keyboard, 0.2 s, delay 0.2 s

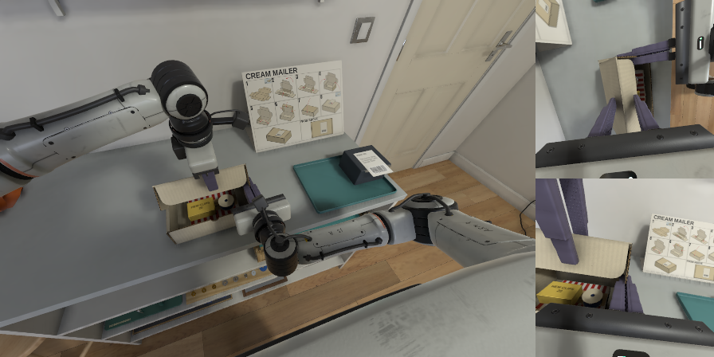R -61 439 378, -33 25 91, 94 0 34, 2. L -147 376 339, -9 97 23, 34 25 -91, 41. Base. Head -18 48. Camera 542, 0 74 67, 100 0 0

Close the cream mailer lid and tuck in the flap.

R> z28 L> x1
